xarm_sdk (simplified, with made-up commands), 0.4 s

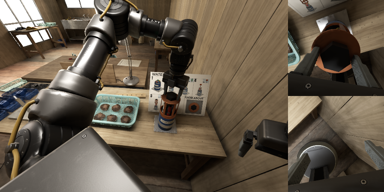R 369 -125 358, 19 -23 -95, 6 -97 25, 110. L 534 216 272, 0 0 -100, 4 -100 0, 65. Head 40 41. Camera 115 55 631, 58 49 -65, 64 -76 0
right.set_servo_cartesian([369.5, -125.1, 358.5, 165.5, -9.9, 6.3])
right.set_gripper_position(850)
left.set_servo_cartesian([533.8, 216.2, 271.7, 179.9, 0.0, 2.2])
left.set_gripper_position(501)
head.move(40.1, 40.8)

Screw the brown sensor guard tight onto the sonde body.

right.set_servo_cartesian([369.3, -125.2, 358.7, 165.5, -10.0, 6.3])
left.set_servo_cartesian([533.8, 215.8, 271.7, 179.8, 0.0, 51.0])
